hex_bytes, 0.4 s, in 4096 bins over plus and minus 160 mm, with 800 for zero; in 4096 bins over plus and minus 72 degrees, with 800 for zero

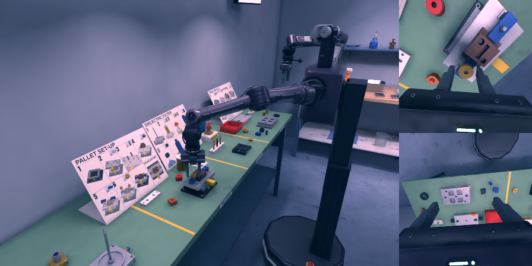R 610 387 1840, 0 100 0, -52 0 -85, 110. L -39 662 1050, 0 100 0, 100 0 3, 43. Base. Camera 766, -1 39 92, 100 2 0

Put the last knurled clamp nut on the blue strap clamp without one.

8008008008008008000008088047868008008009CB800800800
